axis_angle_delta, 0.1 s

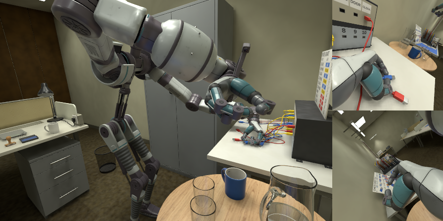R 736 -596 1157, 66 -67 -34, -71 -70 0, 7, tips 24 39 133, 26 78 135, 9 54 93. L 756 94 783, -52 -56 -65, -73 68 0, 2, tips 24 -41 134, 27 -72 136, 8 -54 93. Base. Camera 702 -926 1251, -41 88 -24, 91 40 -7

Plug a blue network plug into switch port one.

right position: 0.0 0.0 0.0; gripper: 0.7; thumb: 0.0 0.0 0.0; index: 0.0 0.0 0.0; middle: 0.0 0.0 -0.1
left position: 0.0 0.0 -0.1; rotation: -0.79 0.58 -0.19 0.1; gripper: 0.0; thumb: 0.2 -1.4 -0.7; index: 0.2 1.4 -0.8; middle: 0.0 0.0 -0.4
